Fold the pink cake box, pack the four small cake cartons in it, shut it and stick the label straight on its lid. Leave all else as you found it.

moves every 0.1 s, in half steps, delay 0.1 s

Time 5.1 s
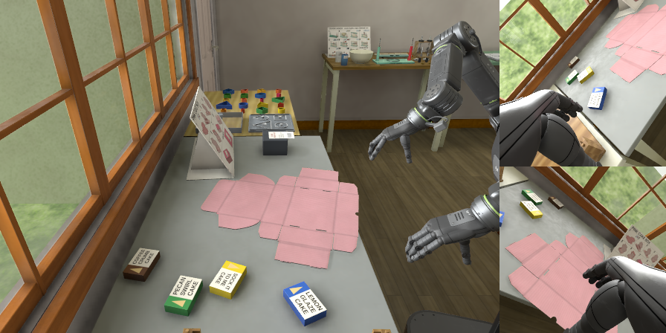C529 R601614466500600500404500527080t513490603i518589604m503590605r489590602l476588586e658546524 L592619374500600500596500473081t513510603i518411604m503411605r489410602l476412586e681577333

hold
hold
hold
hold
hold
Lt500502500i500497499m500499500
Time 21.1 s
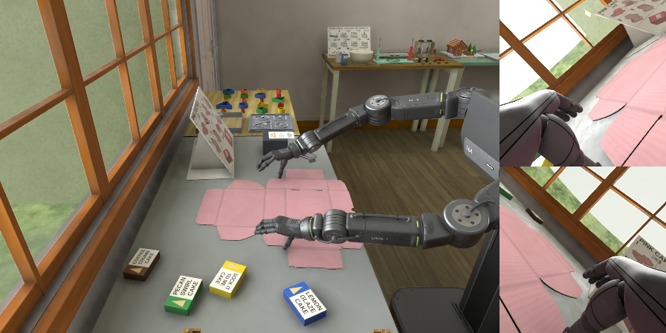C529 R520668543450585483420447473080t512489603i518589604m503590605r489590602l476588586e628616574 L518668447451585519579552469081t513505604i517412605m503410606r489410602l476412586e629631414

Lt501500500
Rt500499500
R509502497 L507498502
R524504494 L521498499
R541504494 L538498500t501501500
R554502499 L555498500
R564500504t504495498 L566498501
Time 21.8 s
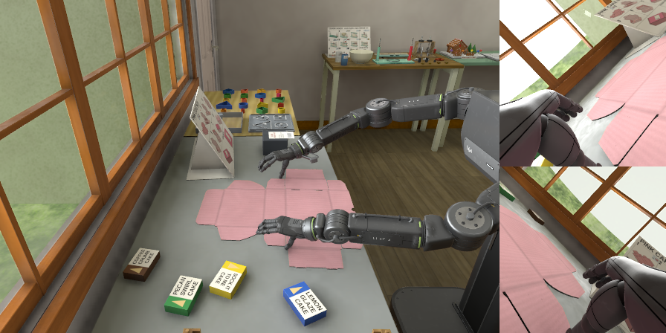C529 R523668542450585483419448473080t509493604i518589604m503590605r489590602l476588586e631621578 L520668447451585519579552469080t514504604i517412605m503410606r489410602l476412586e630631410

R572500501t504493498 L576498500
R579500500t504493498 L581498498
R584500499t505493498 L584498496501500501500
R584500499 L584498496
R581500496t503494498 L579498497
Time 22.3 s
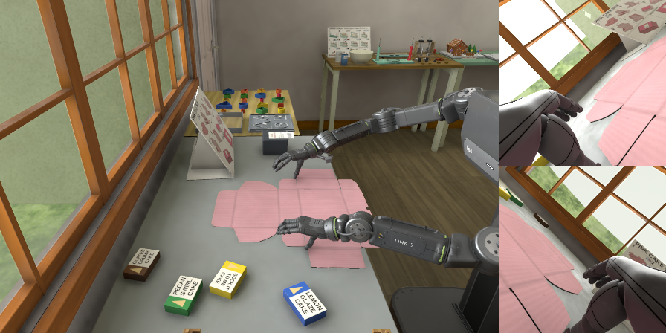C529 R537668542450585484419447473080t512491604i518589604m503590605r489590602l476588586e645634590 L535668446451585519579553469081t513505604i517412605m503410606r489410602l476412586e643640398

R558500498 L557498499500500500500
R534502498 L531500501
hold
Rt501498499 L503500500
R501502499
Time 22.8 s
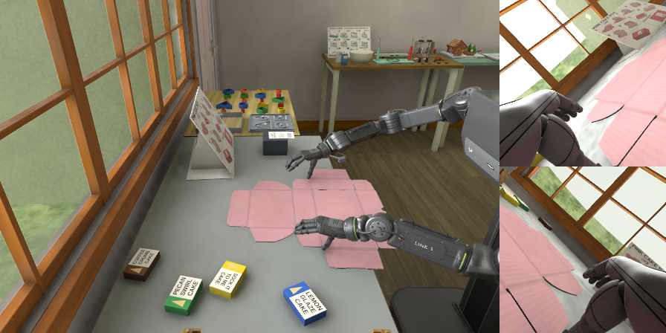C529 R548668542450585484420447473080t514488603i518589604m503590605r489590602l476588586e653638595 L546667446450585519579553469081t513505604i517412605m503410606r489410602l476412586e651644393

Rt501498499
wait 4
Rt501498499
hold
Rt501497498
Rt500496498
Rt500495498
Rt501495498
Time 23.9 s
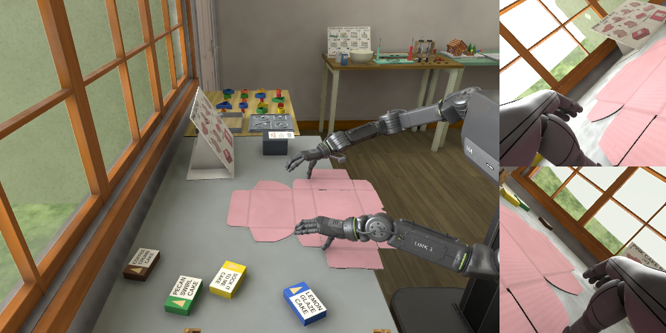C529 R548668542450585483420447473080t513488602i518589604m503590605r489590602l476588586e653638595 L546668446451585519579553469081t513505604i517412605m503410606r489410602l476412586e651644393

Rt500496498
Rt500497498 Lt501501500
hold
Rt500499499
hold
Rt500499499
Rt500499499
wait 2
Rt500501501
Rt500502502
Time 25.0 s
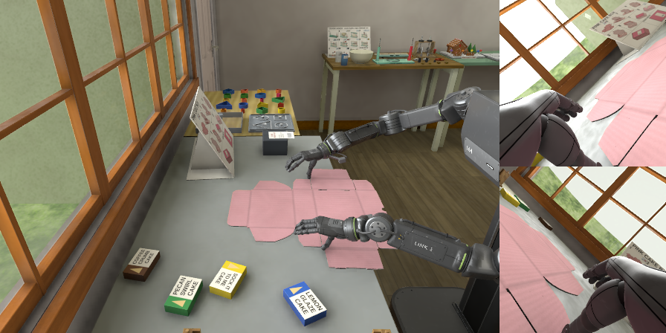C529 R548668542450585483420447473080t513487601i518589604m503590605r489590602l476588586e653639595 L546668446451585519579553469081t514505604i517412605m503410606r489410602l476412586e651644393

Rt500502502
hold
Rt499502501
hold
Rt500503501
Rt500503501
Rt500503501
hold
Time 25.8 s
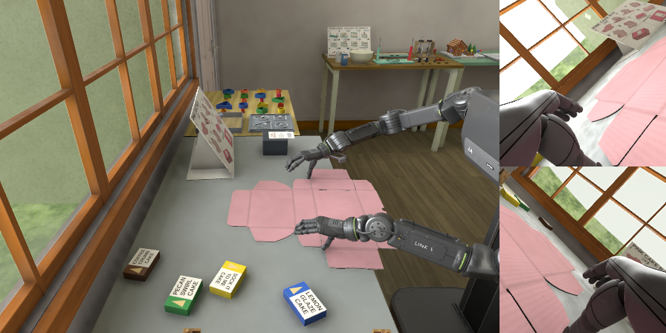C529 R548668542450585484420447473080t513489603i518589604m503590605r489590602l476588586e653638595 L546668446451585519579553469081t513505604i517412605m503410606r489410602l476412586e651644393

Rt500502500
Rt500501500
hold
Rt500499501
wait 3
Rt500500499
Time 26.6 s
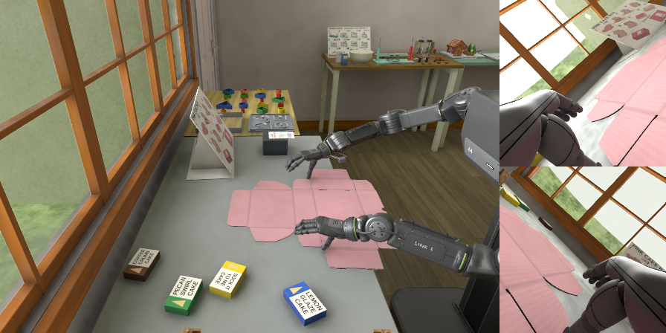C529 R548668542450585483420447473080t512489603i518589604m503590605r489590602l476588586e653638595 L546668446451585519579553469081t513505604i517412605m503410606r489410602l476412586e651644393

hold
Rt501500499
Rt500499499
Rt501498499
hold
hold
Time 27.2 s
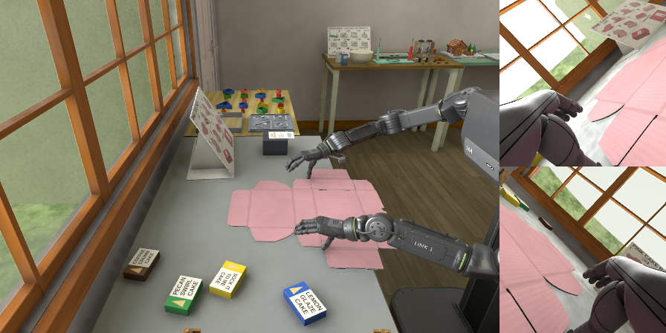C529 R548668542450585483420447473080t513489602i518589604m503590605r489590602l476588586e653638595 L546668446451585519579553469081t514505604i517412605m503410606r489410602l476412586e651644393

Rt500498499
Rt498499499
Rt503498500 L506498500
Rt503499500 L511498500
L514498500
Rt502500500
Rt498500500
Rt502500500
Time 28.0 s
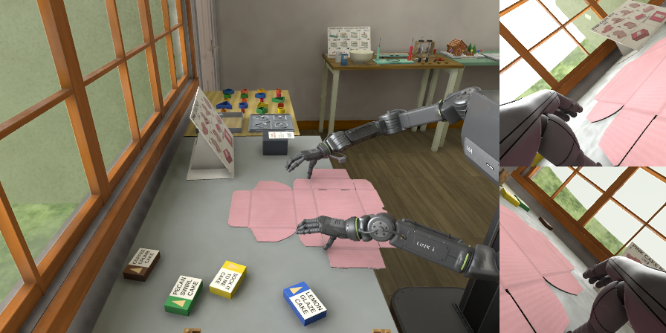C529 R548668542450585484420447473080t514488602i518589604m503590605r489590602l476588586e653638595 L547667446451585519579553469081t514505604i517412605m503410606r489410602l476412586e652645392

Rt501500500
Rt499501500
Rt502501500
hold
Rt501501501 L501500499
Rt499501501
Rt502501501 L500502497t500501500
Lt500501499
L501500499
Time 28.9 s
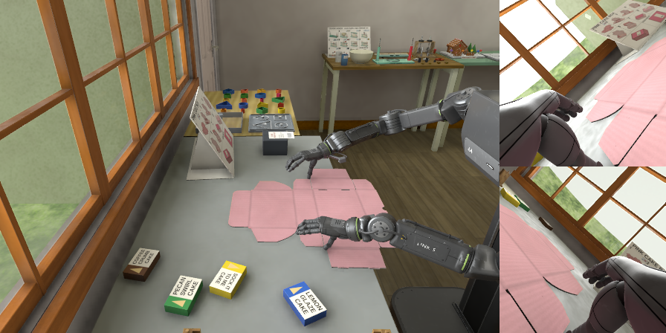C529 R548668542450585484420447473080t513489602i518589604m503590605r489590602l476588586e653638595 L547668446451585519579553469081t514504604i517412605m503410606r489410602l476412586e652645392

Lt499502499
hold
R501496499 L501494499t498505500i500503501m500503500r500503500
R502472493500500500500t503501501 L499470499504496499500t498501502i500508501m500508500r500509500l501505503
R506450483500500497500t502501501e484470507 L496444496514492495500t499497501i500512501m500511500r500512500l501508504
R527452456503500489500e480472502 L495436489536478486500t500493501m500511500r500511500
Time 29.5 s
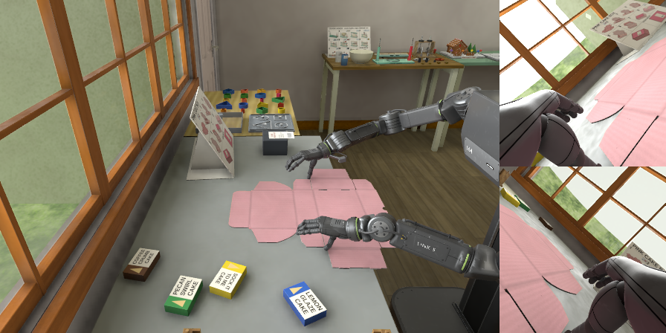C529 R548667542450585484419447473080t515489603i518589604m503590605r489590602l476588586e653638595 L547667445451585519579553470081t513508604i517416606m503414606r489413602l476413586e652644392

R549474427506500478500t498500500 L498446480560466477500t500491500m500511500r500511500l500508503e500506506
R565494406509502472500t497500500 L499460476575456471500t500492500i500505499m500511500r500510500l500508502
R571502398510502469500 L499466473580454469500t500494499i500507499m500505500r500505500l500509502
R573506396511502468500 L501472475580454463500t500495499i500502500m500505500r500504500
R573506396511500468500t499500500 L502478479578456457500t500493500i500504500
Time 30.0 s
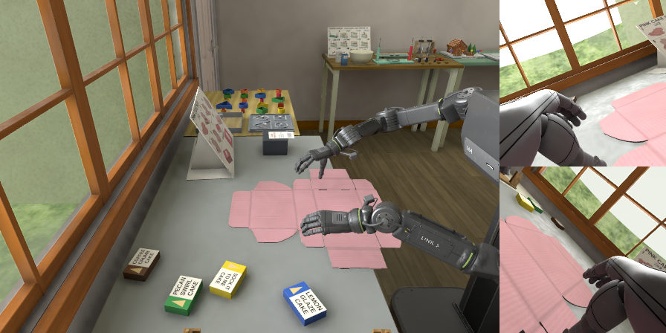C529 R558662527463592488412461471080t513490603i518589604m503590605r489590602l476588586e648635593 L546655442457579543590542511054t513496605i517429606m503430606r490430602l477427591e653646393

R573506396511500468500 L502490487574462447500t500494500i500504500m500504499
R574508398510500469500 L500500494569468439500t500501500i500501500m500501500l500501500
R574508398510502469500e450490432 L497508500566476430500t500501500i500501500
R573512402510502469500e446468436 L496516504563482424500t500489498i500506499m500502499
R558532424508500476500e454462450 L496520504562486423500t500499500i500501500m500499500
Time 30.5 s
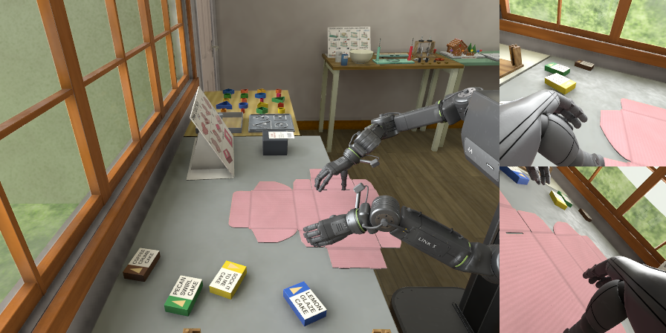C529 R574664505486599495406485470080t513490603i518589604m503590605r489590602l476588586e639636580 L546653440470562573588487547047t513492605i517432606m503433605r490432602l477430592e649648399

R540554452506500483500e470470468 L496524504561488424500t500497500i500501500m500501500e448456521
R521558478e488488484 L496526504561488424500t500503500i500497500m500498500e450442508
R510546493 L493530501561486424500m500499500e449430507
R503526500 L493534496562484423500e441426522
L492534494558484427500t500501500e436426543
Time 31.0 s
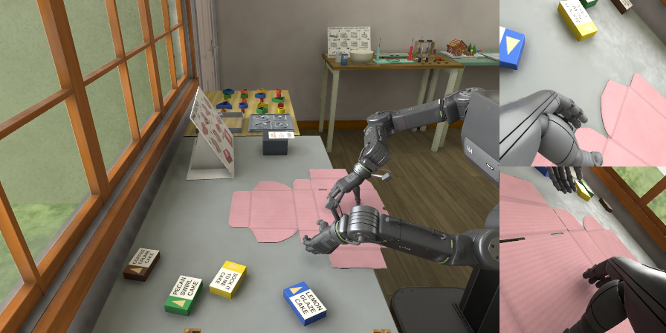C529 R583673494497600500405498470080t513490603i518589604m503590605r489590602l476588586e633631573 L545658442491532594556424532043t513488604i517433605m503433605r490432602l477430592e639639403

L495524494540488449500e450446544
Rt501500500 L497512497521494475500e472470529
hold
Rm501500501
hold
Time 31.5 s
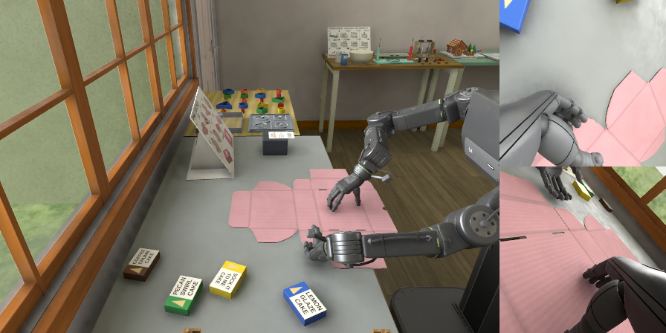C529 R583674494497600499405497470080t512489603i518589604m503590605r489590602l476588586e633632573 L544662441491508599525404510044t513489604i517433605m503432605r490432602l477430592e630629408

R503508503500500500500
R503508503501500510500
R506508503501500521500 L503498500
R507506502502500528500t501502501m501500501
R510506502500500533500 L506496500497498500500
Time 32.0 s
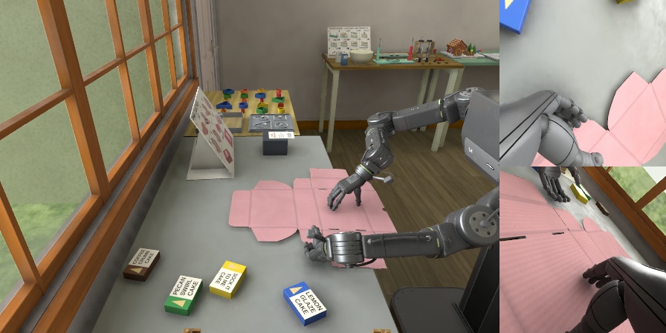C529 R583673494490599500405490471080t512488603i518589604m503589605r489590602l476588586e633632573 L544662441491508599525404510044t513489604i517433605m503432605r490432602l477430592e630629408

R510506502500498533500 Le500496492
R510506502499498531500t502503501 L503498503
R507508502499498523500 L502498517
R503508503 L503498533
R500508503500500506500m501499500 L504498548
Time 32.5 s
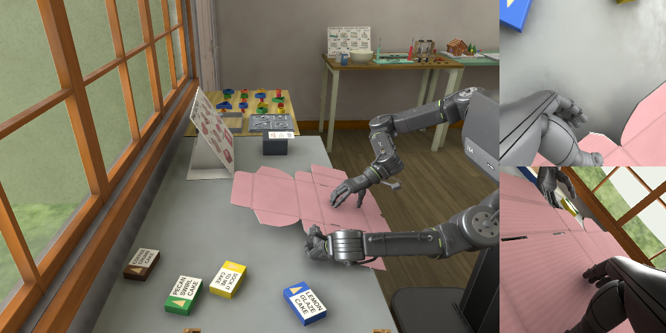C529 R584673494470595500409471470080t512489603i518589604m503591606r489590602l476588586e636636575 L545662442490509599525404512044t513489604i517433605m503432605r490432602l477430592e631629407

L507494551
Rm501498500 L510478537
Rm500498500 L512460519497500500500
Rt503503501 L517446512
L518440519494500500500e507476469
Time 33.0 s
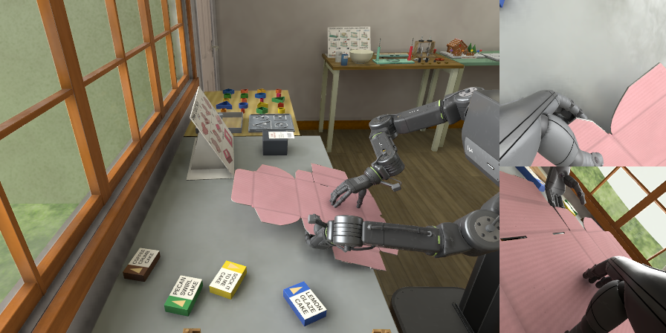C529 R584673494469595500409470470080t512489603i518589604m504591605r489590602l476588586e636636575 L546658450490510599525404513044t513489604i517433605m503432605r490432602l477430592e633631405

L517440533489500500500e499466473
L517442550482502498500i501500500m500501500e492458486
Rm500497501 L515452568476502498500e481458504
L511466580469500496500e471450519
Rt504504501 L506484588461500496500e462438536
